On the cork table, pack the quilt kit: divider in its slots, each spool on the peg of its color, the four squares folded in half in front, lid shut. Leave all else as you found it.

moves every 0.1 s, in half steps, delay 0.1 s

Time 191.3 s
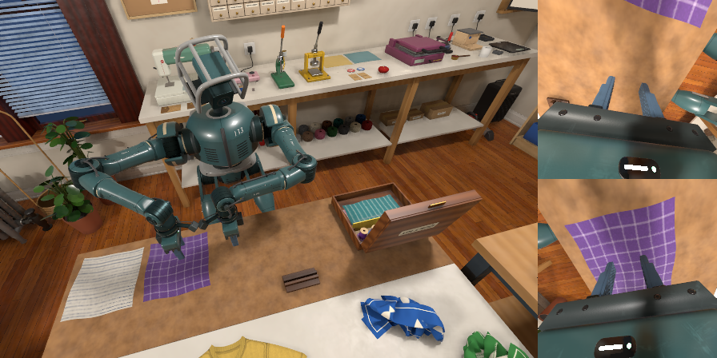C544 R407698370500600500524500403044e341631404 L453699382501600500477500597044e518649418

B500469500
B500471500
B500473500
B500475500
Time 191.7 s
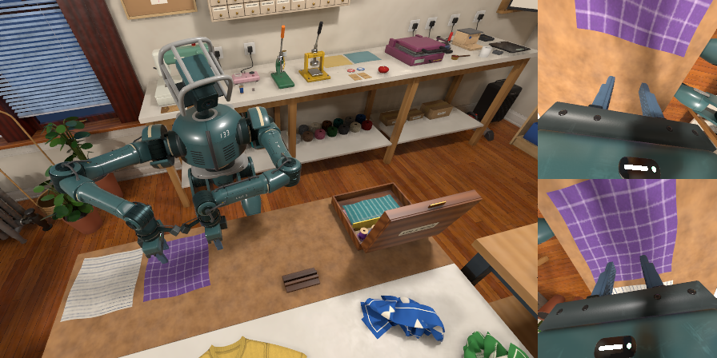C544 R394698367500600500524500403044e327631401 L440699379501600500477500597044e505649415

B500477500
B500479500
B500482500
B500485500
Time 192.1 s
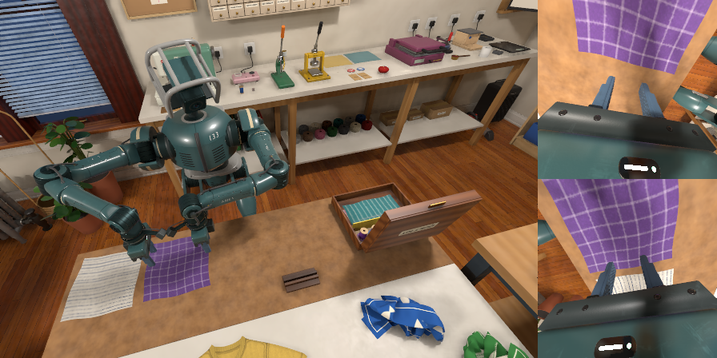C544 R384698365500600500524500403044e317631399 L430699376501600500477500597044e495649412

B500487500
B500490500
B501492500
B501495500
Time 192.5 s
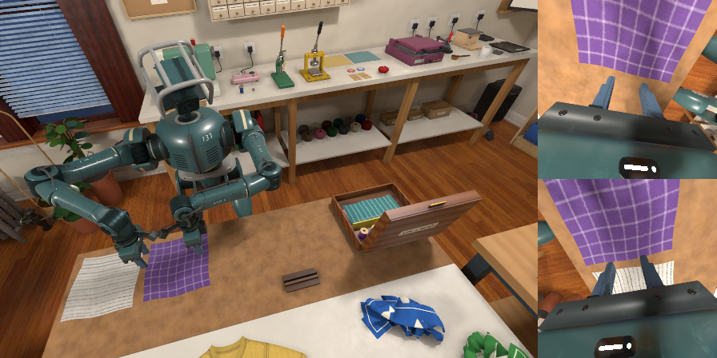C544 R378698363500600500524500403044e312631397 L424699375501600500477500597044e489649411

hold
hold
R500510502 L500510500
R496522501 L498522500
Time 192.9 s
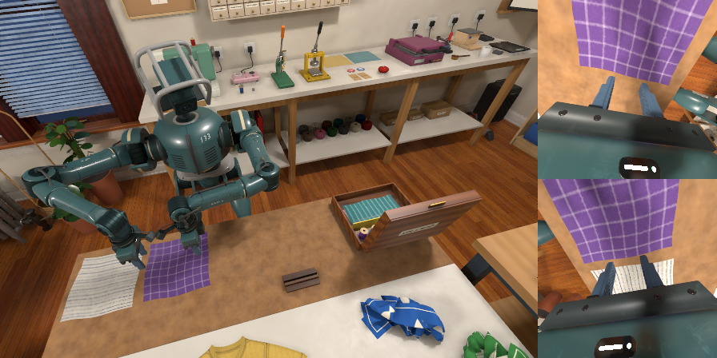C544 R377698363500600500524500403044e311631397 L423699374501600500477500597044e488649410

R494534501 L498532500
R495542503 L496540501
R495546503500502500500 L496544499
R495546503 L498544498
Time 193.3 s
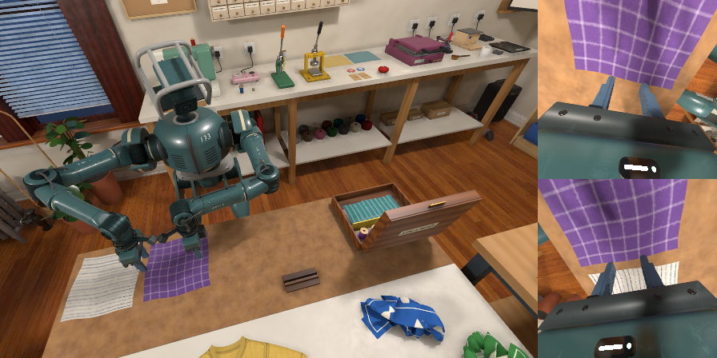C544 R376705364500600500524500403044e310634396 L423706375500600500477500597044e487653410

R495544503 L498542500
R495538503 L498538500
R498526500498500500500 L498526500
R500516500 L500516500
